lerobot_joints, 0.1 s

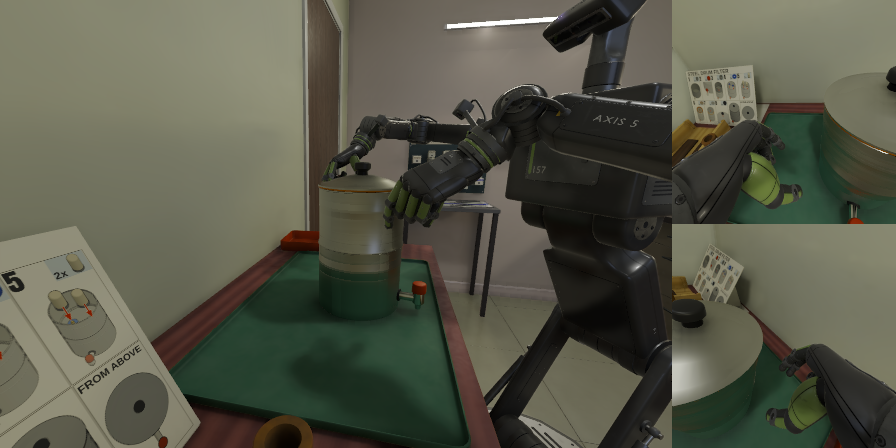R joints 116 75 -115 111 86 -46 46, 501 -290 262, 3 36 -93, 100 -1 3, 57, tips 15 11 124, 24 83 126, 6 83 125, -10 40 66, -22 39 59. L joints 73 42 -68 117 53 -71 82, 498 53 247, 2 -44 -90, -100 0 -2, 38, tips 15 -11 125, 15 -84 126, 6 -43 74, -10 -40 66, -21 -39 59. Torso joints 470. Base. Camera 766 503 359, -28 -93 -23, -96 28 1
{"right_j1.pos": 116.3, "right_j2.pos": 74.5, "right_j3.pos": -115.1, "right_j4.pos": 110.7, "right_j5.pos": 86.2, "right_j6.pos": -45.6, "right_j7.pos": 46.2, "right_grip.pos": 59, "right_thumb_x.pos": 14.6, "right_thumb_y.pos": 11.0, "right_thumb_z.pos": 124.5, "right_index_x.pos": 23.9, "right_index_y.pos": 83.2, "right_index_z.pos": 125.7, "right_middle_x.pos": 6.4, "right_middle_y.pos": 82.8, "right_middle_z.pos": 125.3, "right_ring_x.pos": -9.9, "right_ring_y.pos": 40.0, "right_ring_z.pos": 66.2, "right_little_x.pos": -21.5, "right_little_y.pos": 39.0, "right_little_z.pos": 59.3, "left_j1.pos": 72.7, "left_j2.pos": 41.8, "left_j3.pos": -67.9, "left_j4.pos": 117.1, "left_j5.pos": 52.6, "left_j6.pos": -70.9, "left_j7.pos": 82.0, "left_grip.pos": 39, "left_thumb_x.pos": 14.8, "left_thumb_y.pos": -10.6, "left_thumb_z.pos": 124.8, "left_index_x.pos": 14.9, "left_index_y.pos": -83.5, "left_index_z.pos": 125.5, "left_middle_x.pos": 5.9, "left_middle_y.pos": -43.4, "left_middle_z.pos": 74.4, "left_ring_x.pos": -9.8, "left_ring_y.pos": -40.0, "left_ring_z.pos": 65.8, "left_little_x.pos": -21.4, "left_little_y.pos": -39.4, "left_little_z.pos": 59.2, "t1.pos": 469.9, "forward.pos": 0.0, "left.pos": 0.0, "turn_left.pos": 0.0}

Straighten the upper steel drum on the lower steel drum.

{"right_j1.pos": 121.0, "right_j2.pos": 74.3, "right_j3.pos": -112.9, "right_j4.pos": 115.3, "right_j5.pos": 84.2, "right_j6.pos": -55.3, "right_j7.pos": 45.3, "right_grip.pos": 62, "right_thumb_x.pos": 14.7, "right_thumb_y.pos": 9.6, "right_thumb_z.pos": 124.4, "right_index_x.pos": 23.9, "right_index_y.pos": 84.1, "right_index_z.pos": 125.7, "right_middle_x.pos": 6.4, "right_middle_y.pos": 84.1, "right_middle_z.pos": 125.2, "right_ring_x.pos": -9.9, "right_ring_y.pos": 40.1, "right_ring_z.pos": 66.4, "right_little_x.pos": -21.1, "right_little_y.pos": 39.2, "right_little_z.pos": 58.9, "left_j1.pos": 76.1, "left_j2.pos": 46.8, "left_j3.pos": -66.5, "left_j4.pos": 119.1, "left_j5.pos": 59.0, "left_j6.pos": -74.2, "left_j7.pos": 75.0, "left_grip.pos": 41, "left_thumb_x.pos": 14.8, "left_thumb_y.pos": -9.1, "left_thumb_z.pos": 124.7, "left_index_x.pos": 15.0, "left_index_y.pos": -84.6, "left_index_z.pos": 125.8, "left_middle_x.pos": 5.7, "left_middle_y.pos": -43.5, "left_middle_z.pos": 74.5, "left_ring_x.pos": -9.9, "left_ring_y.pos": -40.0, "left_ring_z.pos": 65.3, "left_little_x.pos": -20.9, "left_little_y.pos": -39.5, "left_little_z.pos": 58.9, "t1.pos": 469.9, "forward.pos": 0.0, "left.pos": -0.1, "turn_left.pos": 0.0}
